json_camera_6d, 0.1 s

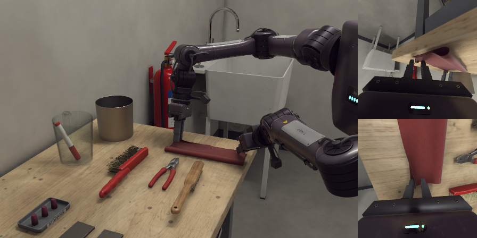R -3 65 1323, -10 99 14, -34 10 -94, 18. L 210 98 1249, -29 34 89, -93 13 -35, 18. Camera 582, 1 -93 -38
{"right": {"position": [-0.003, 0.065, 1.323], "rotation": [0.937, 0.139, -0.322, -0.337, 0.099, -0.936], "gripper": 0.018}, "left": {"position": [0.210, 0.098, 1.249], "rotation": [0.239, 0.931, -0.277, -0.927, 0.133, -0.351], "gripper": 0.018}}

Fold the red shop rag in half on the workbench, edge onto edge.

{"right": {"position": [-0.001, 0.058, 1.328], "rotation": [0.936, 0.139, -0.322, -0.337, 0.099, -0.936], "gripper": 0.018}, "left": {"position": [0.218, 0.092, 1.249], "rotation": [0.239, 0.930, -0.278, -0.927, 0.134, -0.351], "gripper": 0.018}}
